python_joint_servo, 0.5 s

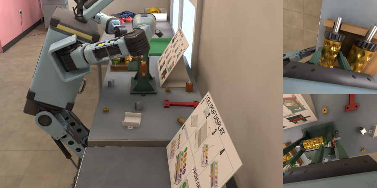R joints 134 31 -90 109 -71 94 -91, 429 -105 210, 2 -1 -100, -17 -98 0, 39. L joints 137 75 -123 136 -86 85 -41, 308 327 47, -16 3 -99, 97 -17 -16, 50. Torso joints 430. Base. Camera 141 -1623 762, 15 88 -45, 98 -17 0
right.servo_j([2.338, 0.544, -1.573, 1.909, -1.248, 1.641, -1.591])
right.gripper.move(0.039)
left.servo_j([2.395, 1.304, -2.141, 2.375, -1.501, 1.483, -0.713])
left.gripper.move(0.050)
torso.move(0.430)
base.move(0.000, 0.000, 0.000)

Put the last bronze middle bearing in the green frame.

right.servo_j([2.295, 0.539, -1.596, 1.605, -1.304, 1.679, -1.864])
right.gripper.move(0.042)
left.servo_j([2.386, 1.303, -2.148, 2.373, -1.509, 1.476, -0.714])
left.gripper.move(0.041)
